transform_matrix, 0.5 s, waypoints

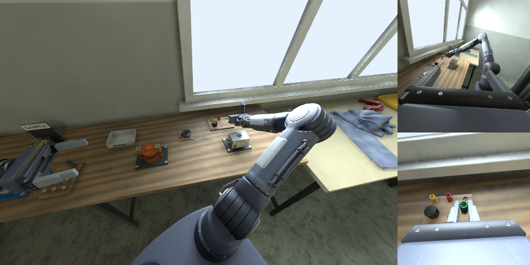R 490 -629 98, 78 -33 -53, -39 -92 0, 18. L 402 116 362, -20 -98 -7, -97 19 12, 110. Base. Camera 38 -47 676, 57 -39 -72, -57 -82 0
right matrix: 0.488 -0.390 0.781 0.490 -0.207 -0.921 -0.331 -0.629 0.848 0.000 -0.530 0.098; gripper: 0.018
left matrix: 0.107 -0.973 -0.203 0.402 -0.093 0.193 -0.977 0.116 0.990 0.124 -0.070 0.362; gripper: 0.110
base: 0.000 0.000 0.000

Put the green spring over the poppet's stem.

right matrix: 0.487 -0.401 0.776 0.375 -0.214 -0.916 -0.339 -0.571 0.847 0.000 -0.532 0.142; gripper: 0.001
left matrix: 0.108 -0.973 -0.202 0.403 -0.093 0.192 -0.977 0.116 0.990 0.124 -0.069 0.362
